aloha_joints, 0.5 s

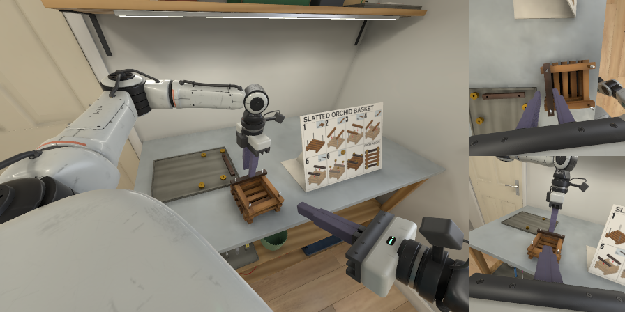R joints 92 43 -108 125 -122 12 -154, 395 75 181, 19 89 -42, 98 -21 0, 0. L joints 100 57 -102 102 94 -85 24, 465 295 113, 1 0 -100, -35 -94 0, 30. Torso joints 390. Base. Head 43 40. Camera 132 58 519, 56 52 -64, 68 -73 0
[1.746, 0.986, -1.777, 1.772, 1.648, -1.491, 0.411, 0.23, 1.605, 0.752, -1.881, 2.185, -2.137, 0.207, -2.696, 0.00, 0.390, 0.000, 0.000, 0.000, 0.751, 0.699]

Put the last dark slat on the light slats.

[1.777, 1.068, -1.780, 1.585, 1.666, -1.541, 0.926, 0.21, 1.597, 0.753, -1.878, 2.185, -2.143, 0.208, -2.696, 0.00, 0.392, 0.000, 0.000, 0.000, 0.750, 0.699]
